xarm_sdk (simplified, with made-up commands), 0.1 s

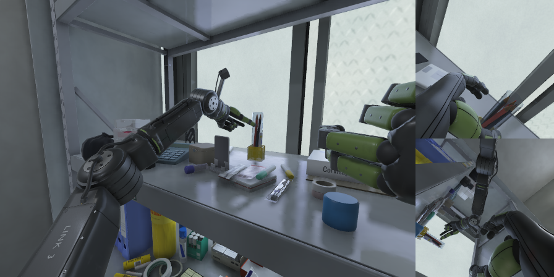R 344 36 1466, 92 39 9, -39 92 0, 54, tips 15 12 125, 24 81 126, 6 82 125, -10 40 66, -21 39 60. L 707 356 1459, 71 -56 -42, -62 -79 0, 64, tips 15 -7 125, 24 -86 126, 6 -86 125, -10 -40 66, -21 -39 59. Camera 96 58 1494, 78 61 -14, 62 -79 0
right.set_servo_cartesian([344.2, 36.1, 1465.5, -1.3, 84.8, 21.9])
right.set_gripper_position(479)
right.move_thumb(15.4, 12.3, 124.6)
right.move_index(23.9, 81.2, 125.6)
right.move_middle(6.3, 81.6, 125.1)
right.move_ring(-10.0, 40.2, 65.6)
right.move_little(-21.5, 38.8, 59.7)
left.set_servo_cartesian([707.1, 356.3, 1459.1, -179.4, -65.2, -38.8])
left.set_gripper_position(570)
left.move_thumb(14.6, -6.8, 124.8)
left.move_index(24.1, -86.3, 125.9)
left.move_middle(6.4, -86.1, 125.2)
left.move_ring(-9.7, -39.9, 66.0)
left.move_little(-21.0, -38.9, 59.5)

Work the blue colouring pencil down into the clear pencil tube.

right.set_servo_cartesian([344.2, 36.4, 1465.5, -0.7, 84.8, 22.5])
right.set_gripper_position(478)
right.move_thumb(15.4, 12.4, 124.6)
right.move_middle(6.3, 82.0, 125.1)
right.move_ring(-10.0, 40.1, 65.3)
right.move_little(-20.9, 38.9, 59.2)
left.set_servo_cartesian([687.1, 372.1, 1465.9, -179.9, -64.7, -36.8])
left.move_thumb(14.7, -6.6, 124.8)
left.move_index(24.0, -87.1, 125.6)
left.move_middle(6.4, -86.2, 125.2)
left.move_ring(-9.8, -40.3, 65.8)
left.move_little(-20.7, -38.8, 59.6)
